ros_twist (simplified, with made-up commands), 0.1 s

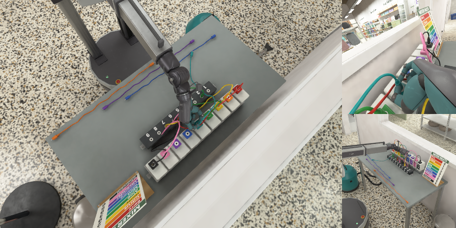R 955 -34 164, 70 38 -60, 39 -91 -11, 0, tips 18 35 105, 21 58 104, 7 33 70, -8 29 64, -17 32 56. Base. Camera 1008 -258 948, -20 18 -96, 61 79 2

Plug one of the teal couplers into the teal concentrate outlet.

twist: {linear: {x: 0.000, y: 0.000, z: 0.000}, angular: {x: 0.00, y: 0.00, z: 0.00}}
gripper: {position: 0.000}
thumb: {thumb_x: 0.000, thumb_y: 0.000, thumb_z: 0.000}
index: {index_x: 0.000, index_y: 0.000, index_z: 0.000}
middle: {middle_x: 0.000, middle_y: 0.000, middle_z: 0.000}
ring: {ring_x: 0.000, ring_y: 0.000, ring_z: 0.000}
little: {little_x: 0.000, little_y: 0.000, little_z: 0.000}
cmd_vel: {linear: {x: 0.000, y: 0.000}, angular: {z: 0.00}}
